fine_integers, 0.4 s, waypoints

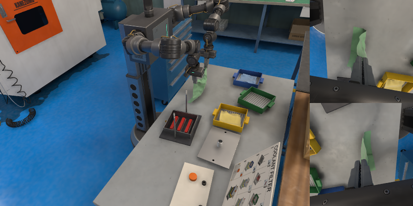R 436 -120 191, 0 21 -98, -100 -1 0, 2. L 434 89 191, 0 -21 -98, 100 0 -1, 2. Base. Camera 874 -1262 1041, -43 63 -64, 86 50 -9
43608,-11981,19091,-21207,20986,2232,175,43372,8871,19058,21098,21168,-2273,162,0,0,0

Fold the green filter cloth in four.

46616,-12006,16233,-21205,20963,2214,0,46381,8841,16218,21067,21167,-2243,75,-3,0,5
